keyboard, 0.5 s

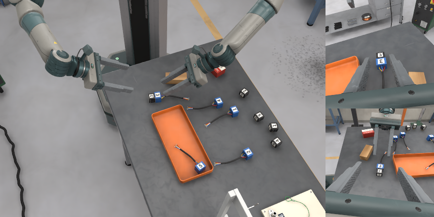R -132 1010 782, 79 57 21, 19 8 -98, 90. L 11 1100 810, -80 59 -13, -17 0 99, 48. Camera 1181, 0 84 54, 100 0 0

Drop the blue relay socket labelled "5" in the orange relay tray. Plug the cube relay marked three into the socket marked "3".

R> a1 L> d13 r24 w2
